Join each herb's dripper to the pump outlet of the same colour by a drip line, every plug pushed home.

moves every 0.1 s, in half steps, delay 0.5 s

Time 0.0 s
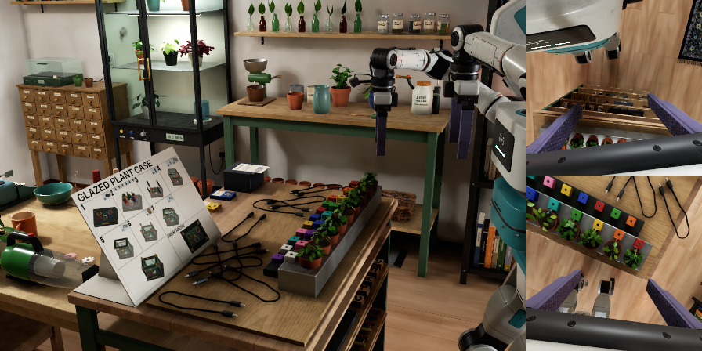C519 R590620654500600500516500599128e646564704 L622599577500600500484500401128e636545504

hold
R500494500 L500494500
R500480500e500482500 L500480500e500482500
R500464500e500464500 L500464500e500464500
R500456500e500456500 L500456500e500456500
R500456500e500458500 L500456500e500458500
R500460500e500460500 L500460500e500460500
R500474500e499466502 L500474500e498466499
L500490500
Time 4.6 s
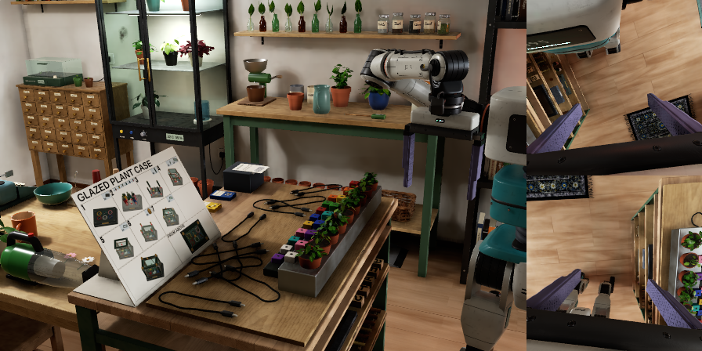C519 R597607527500600500419500559128e577551599 L680586521500600500581500441128e751532501

B532500500
B515500500
B503500497
B500500491
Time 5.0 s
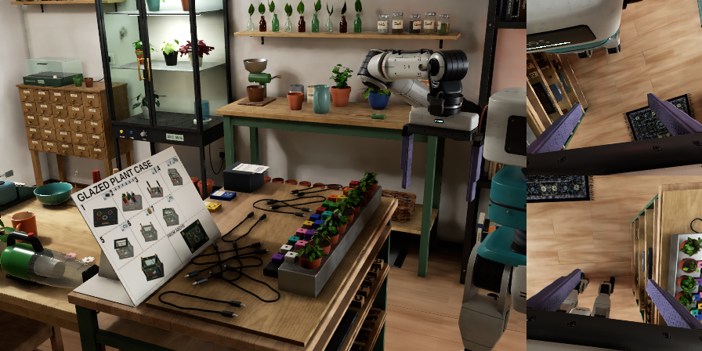C519 R591607520500600500419500559128e570551589 L674585514500600500581500441128e743532491

B502500484
B506500476
B508500469
R499500502 B510500462
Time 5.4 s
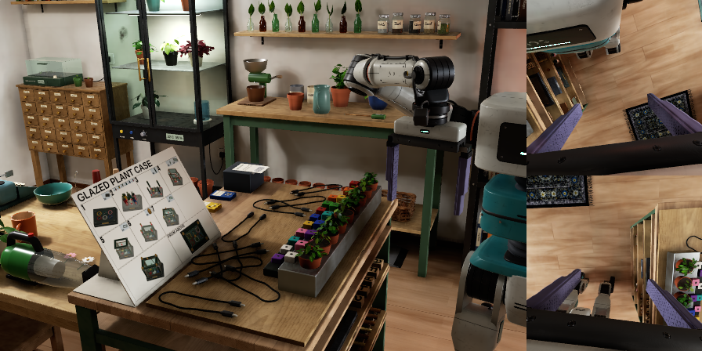C519 R584607510500600500419500559128e565551582 L666586503500600500581500441128e737532483

L499500502 B512499455
B513499449
R497500501 B514499444
B516499439
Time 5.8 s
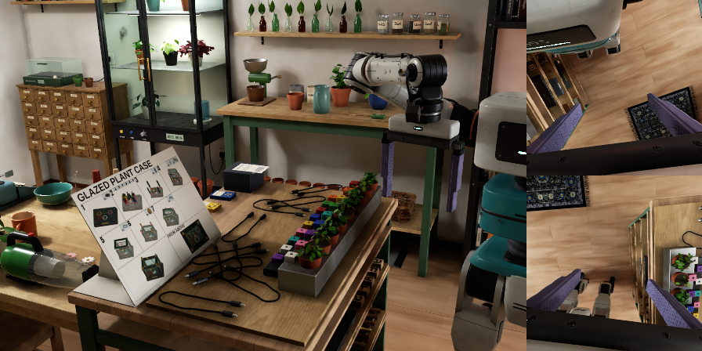C519 R579607515500600500423500564128e564551589 L661586504500600500577500436128e729532478

B517499434
B517499430
B518499426
R499500502 B519499423
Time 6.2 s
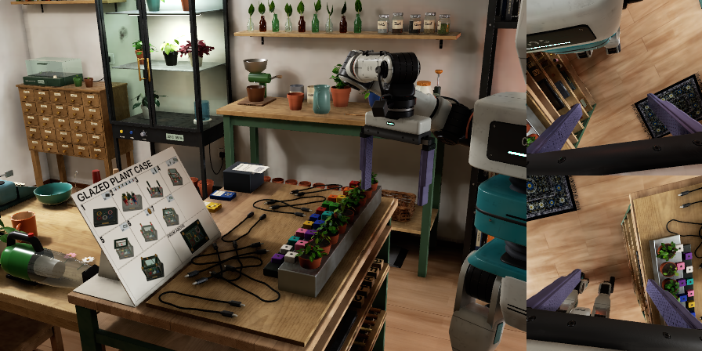C519 R567607527500600500433500574128e563551604 L647586504500600500567500426128e709532468

B520499421
B520499420
L499500502 B521498419
R502500501 B521498419
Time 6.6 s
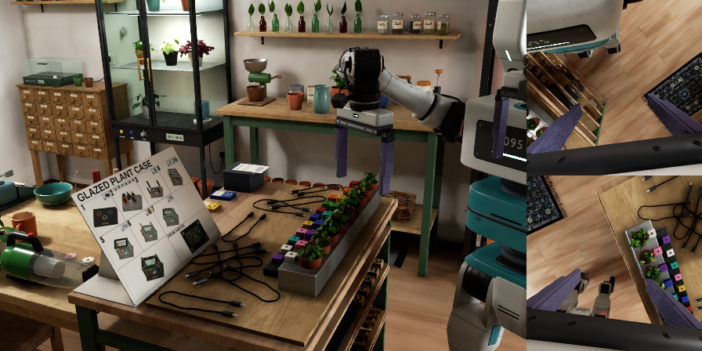C519 R554607547500600500450500587128e566551623 L627586508500600500550500413128e679532459

B520498419
B519499420
B519499422
B519499425
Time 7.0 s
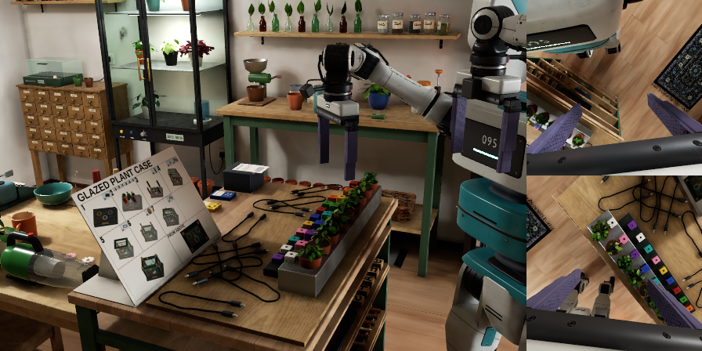C519 R544607574500600500473500596128e574551645 L605586517500600500527500404128e644532458

B518499429
B517499433
B516499437
B515499441
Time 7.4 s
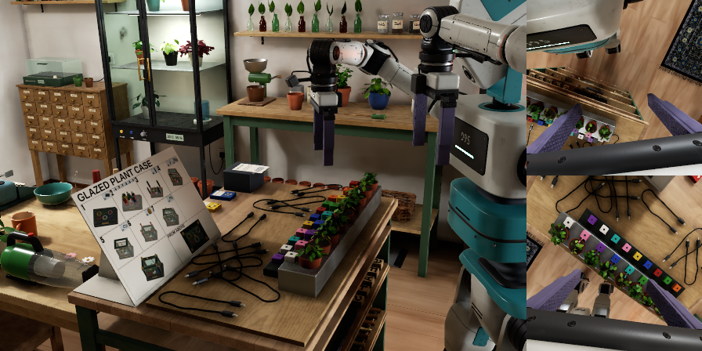C519 R541607602500600500498500600128e588551663 L586586533500600500502500400128e609532465

B513499447
B512499453
L501500498 B510500459
R499500497 B509500466
